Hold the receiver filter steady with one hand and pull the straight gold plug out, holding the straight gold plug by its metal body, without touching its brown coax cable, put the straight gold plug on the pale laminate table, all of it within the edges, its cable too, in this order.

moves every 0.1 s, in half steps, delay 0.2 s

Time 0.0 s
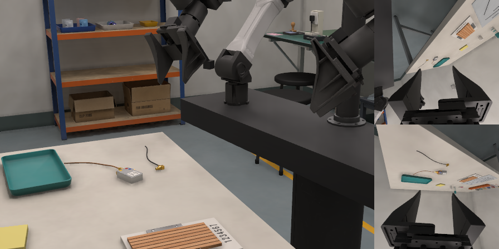C516 R485561544455563436577491437075 L551562468425565510459465416075

hold
R492500491503494500500 L484498506500502500500
R479500478508484504500 L460498515503504500500
R468506464517468504500 L425500526506508500500
R459512454524452506500 L392504536510510499500
R454520448524440506500 L371506543511512501500
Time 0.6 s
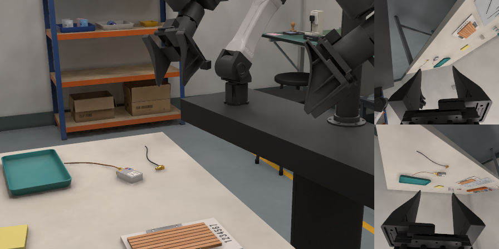C516 R483563542461567437583495444075 L546563470426567512457467416075

R449526446524434506488 L361510546513514500495
R452530449518434506500 L364518549513516500500
R456534451514432504487 L362526550513516497492
R459540454507432502500 L368530551514516498500
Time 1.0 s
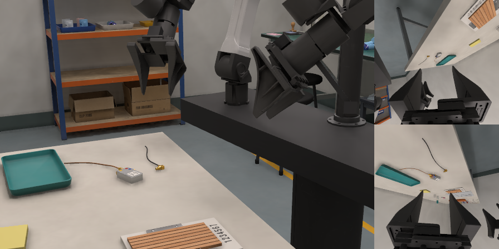C516 R474568532484575436598505481063 L522566478429566523450474417070

R460544455501430502488 L369534550514516498496
R461548457494430502500 L371540548516518497500
R465548459486432502488 L371548548516520497495
R469550463480438501500 L380552543517520496500
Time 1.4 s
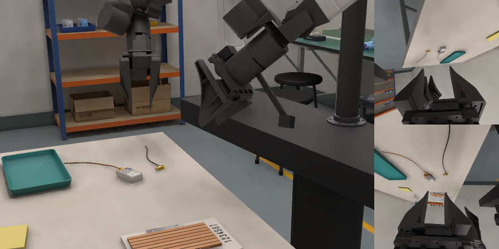C516 R467575523511576436596508526038 L499572488433565535442483420061

R472552466476444502494 L393556537517518496500
R478548474474454501500 L414556531516516497500
R483540480474464501500 L428554526514516498500
R487532487479474500500 L444546521512514498500
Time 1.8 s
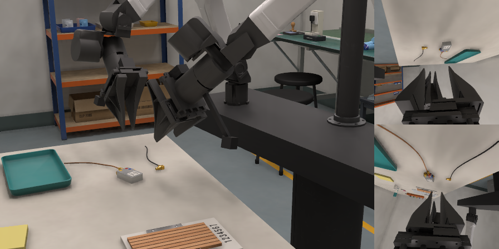C516 R462584517533567434580517557020 L480581495439563549433493426056

R491526492483480501500 L458536515510510499497
R493520495489488499500 L471524512
R496512495492492499500 L480516507504504502500
R496508495 L485510504
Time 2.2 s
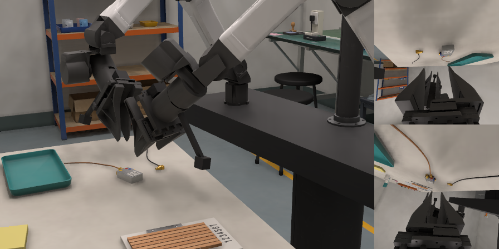C516 R460589515542560432571524566020 L473588498444560556428499430056

hold
L491504502503502500500
hold
hold
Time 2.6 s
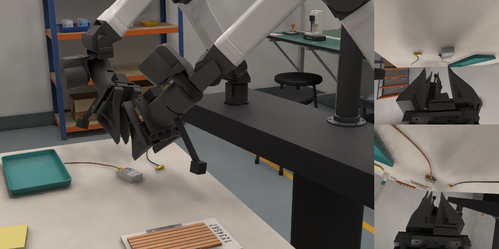C516 R460590515543560432570526567020 L472589499444560557428499431053

hold
R497506490501500502500 L491510489499502498500
R495510481502500506500 L485518479498504494500
R493514472505500509500 L478528471496506493500
R497516466505498509500 L476532471495508494500
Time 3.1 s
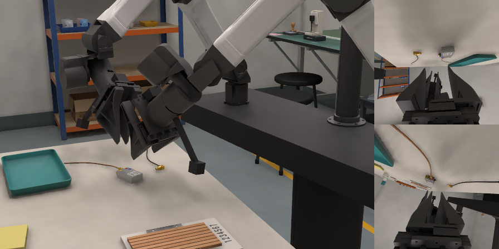C516 R460590514543560432570526567020 L471590498445560557428499431053

R502518462506496508500 L479532478496508495500
R499520464505498509500 L488530486496506495500
R497522469505500509500 L499534493
R495524473504500507500 L505538496
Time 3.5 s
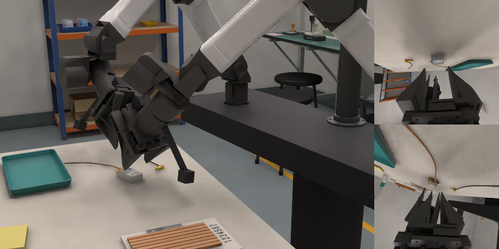C516 R460592508540564435567528568020 L467594493448564557425499434053

R499528480 L503536497
R501530486 L506532498
R505528496503500497500 L507530496
R510526502505500496500 L509528498
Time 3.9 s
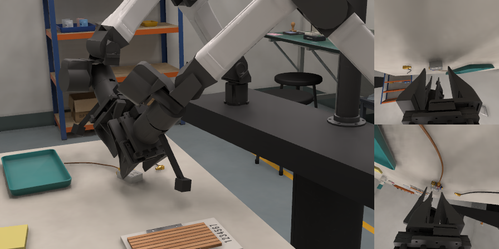C516 R460595504538566435566529569020 L466598493449564557425499434053

R511522507 L509526498
hold
hold
L506518498500502497460
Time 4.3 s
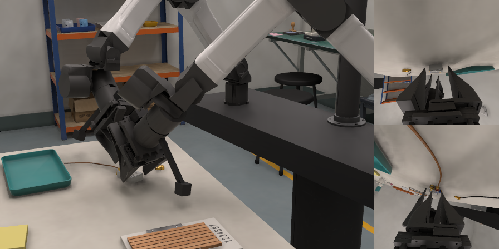C516 R460597504538566436567528569020 L467599493449564557425499434053

L506518498500502497460
L506518498502500496460
L506516498502500496468
hold
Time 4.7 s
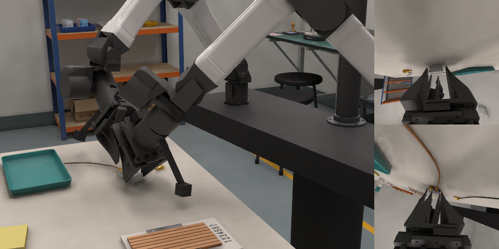C516 R461597504539566436567528569020 L467600493449564557425499434029

hold
R505514503
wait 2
R506518498 L515524496499500493500
R506524495 L523532494497498487500
R507532496 L534548490495498481500
R510534499504500499500 L545562486494496477500
R510530502 L552570485493496472500
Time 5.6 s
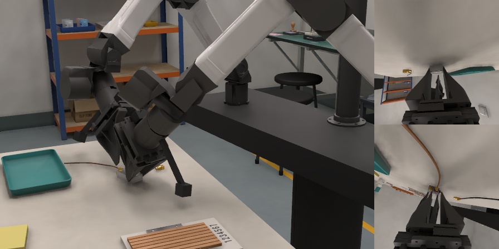C516 R461599504539566436567528569020 L467600493449565557425499434029

R508524504 L558576485493496470500
L558578482
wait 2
R508524504503500497480
hold
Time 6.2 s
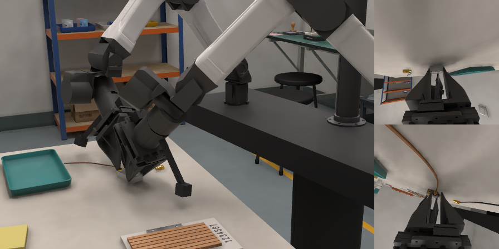C516 R461601503539567436567528569020 L467600493449565557425499434029

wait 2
R497518513508502501500 L564584480492494465500
R471510524511508509500 L575592471488492461500
R453506534513510515500 L583600465487490456500
R445508541515512518500 L592604460486488452500
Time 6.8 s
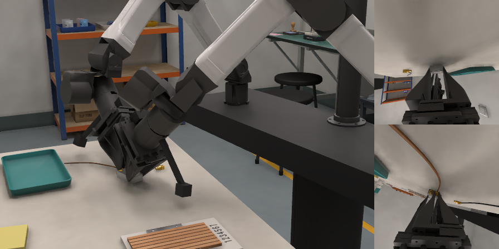C516 R460601503538567435567529569007 L467600493449565557425499434029

R435508547518516521500 L595606457485488450500
R427510553519518523500
R420510557521518525500
R415510558520518527500
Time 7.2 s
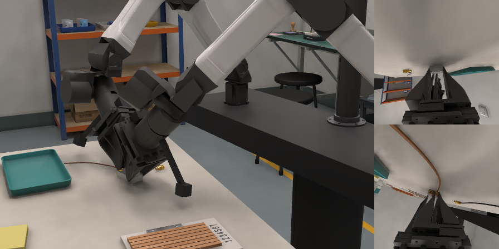C516 R459601504536568436567528568007 L467600493450565556425499434029

R437508543516512523500
hold
R483508517511504509500
hold
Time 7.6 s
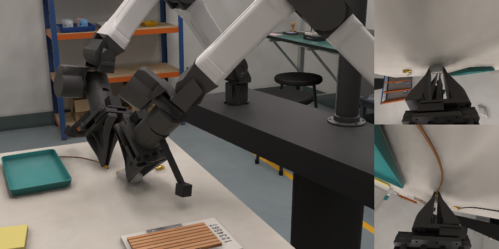C516 R450601510525574438570531565007 L467600492450565556425499434029

hold
hold
R503498516505502503500 L584596461487490456500
R514488520503500500500 L575584465488490461500
R516490523501500502500 L563570473490492466500
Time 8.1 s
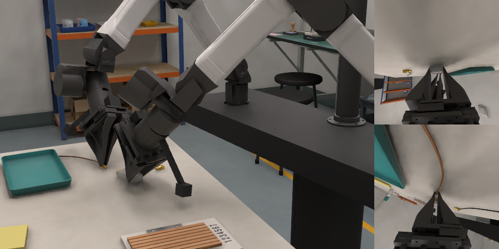C516 R449601510524575438569531565007 L467600492449565556425499434029

R511496519500500506500 L550554479492494475500
R503500513 L534536485495496481500
R501502510 L521522490497498490500
R504504507500500500500 L513512494496498493500
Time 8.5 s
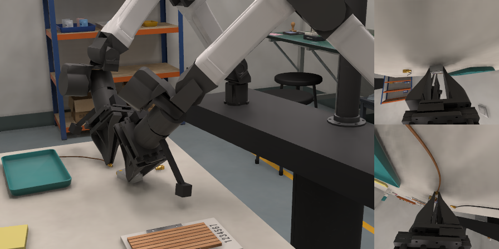C516 R452601513525575438569531565007 L467600493449565557425499434029

R506506508 L508506494497498497500
R506508508500500497500 L506504492
hold
R506506508503502497500
hold
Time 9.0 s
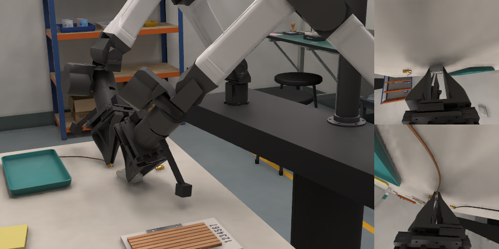C516 R452601513524574437569533565007 L467599493449564557425499434029

hold
R505508509503500497521 L506504495497500497525
hold
hold
hold
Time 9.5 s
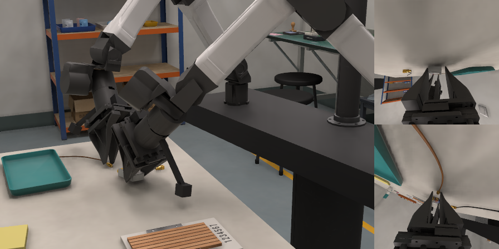C516 R451600512523573436568535564028 L467600493450565557424499435054

R514510517506502495500 L503500495499498498500
R509488511502502496500 L507484496502498499500
R505462506497500497500 L513464497506498500500
R505436512493500495500 L520438493508500504500
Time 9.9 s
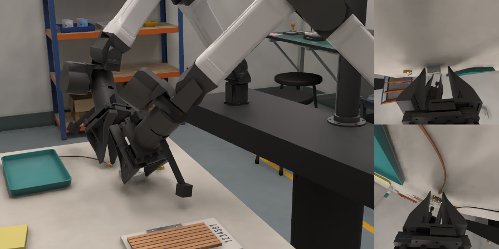C516 R451600512523573436568535564028 L467600493449565557425499434054

R502416522489500496540 L528416487508500506521
R504412536487502497540 L533408477509500511500
R510422546487500497539 L542414470509500514500
R515440552489500496500 L548434467509502514500
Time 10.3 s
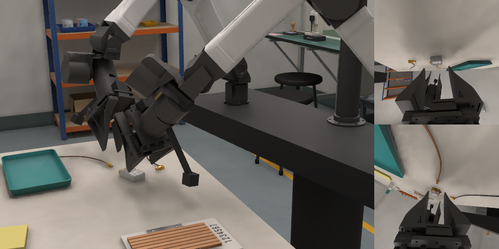C516 R453590516526570433570534563058 L471588491447561560425499434075

R518456553491500495500 L550452469508502509500
R513470544492500496500 L542468478505502506500
R510478531 L530478486504502505500
R507484518 L515484493
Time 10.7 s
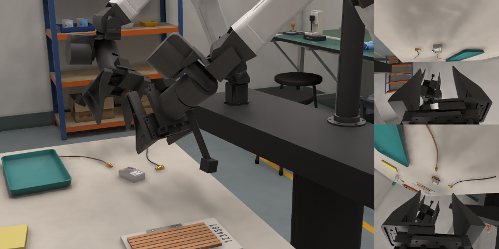C516 R455581525527566430571536561075 L480580485445556562425499434075

hold
L502486499
R504492502
hold
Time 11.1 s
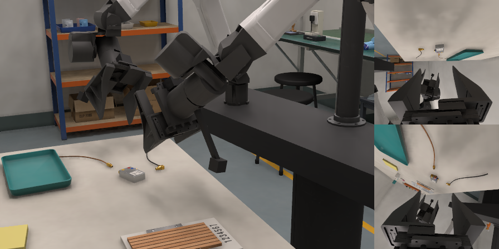C516 R455580527528565429571536561075 L482580484445555563425499434075

hold
hold
hold
hold
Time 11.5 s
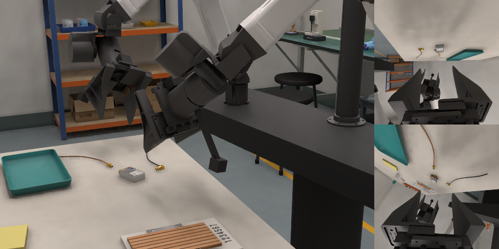C516 R455581527528565430571536561075 L482580484445555563425499434075

hold
hold
hold
hold
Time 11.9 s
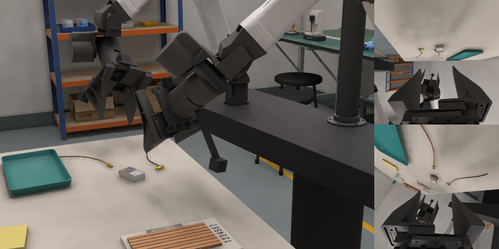C516 R455581527528565430571536561075 L482580484445555563425499434075

done
